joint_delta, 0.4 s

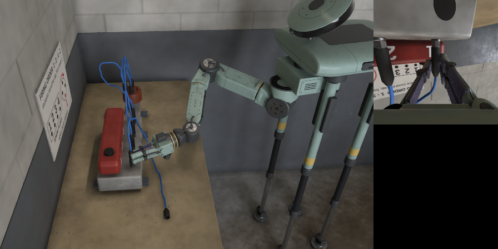R joints 46 104 -103 115 5 -56 106, 903 118 139, 98 17 -14, -17 98 0, 19. Torso joints 580. Base. Camera 1010 1198 1091, -22 -77 -60, -96 27 2

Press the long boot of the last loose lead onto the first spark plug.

R498494498497491499500517 B500500500
